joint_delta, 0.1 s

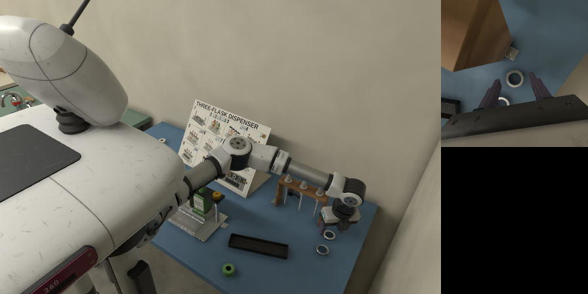R joints 5 96 103 75 91 86 58, 733 -374 35, 15 15 -98, 66 -75 -1, 58. Torso joints 628. Base. Camera -49 -482 852, 67 49 -56, 59 -81 -1

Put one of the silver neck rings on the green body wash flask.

R500491507500507491498500 B500500500
